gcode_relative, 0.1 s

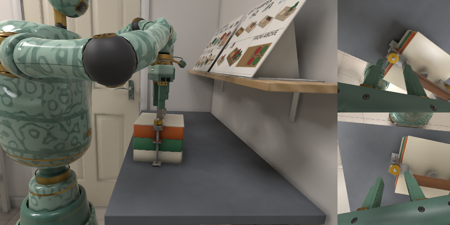R 424 -153 216, 0 0 -100, -31 95 0, 42. L 448 53 212, 0 -1 -100, 25 -97 0, 42. Base. Camera 415 -803 335, 6 97 -22, 100 -6 4

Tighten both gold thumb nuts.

T1 G91 G1 X0.0 Y0.0 Z-5.7 A0.0 B0.1 C10.2 S42.3
T2 G91 G1 X0.1 Y0.0 Z-5.6 A0.0 B0.0 C10.3 S42.2
